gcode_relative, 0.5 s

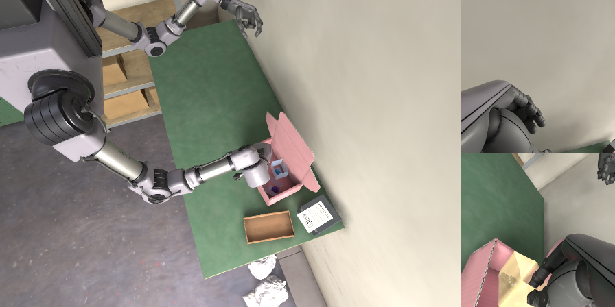R 534 -229 143, 35 7 -93, 18 97 14, 0, tips 15 40 124, 21 53 126, 5 45 64, -12 42 57, -28 40 52. L 600 189 391, 0 -81 -59, -100 0 0, 31, tips 15 -24 124, 23 -70 125, 5 -70 125, -11 -40 66, -27 -37 59. Base. Camera 332 -619 1057, 8 44 -90, 97 -25 -3

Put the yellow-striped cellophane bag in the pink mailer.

T1 G91 G1 X0.3 Y-1.0 Z-61.3
T2 G91 G1 X0.0 Y0.0 Z0.0 A0.0 B0.0 C0.0 S31.0
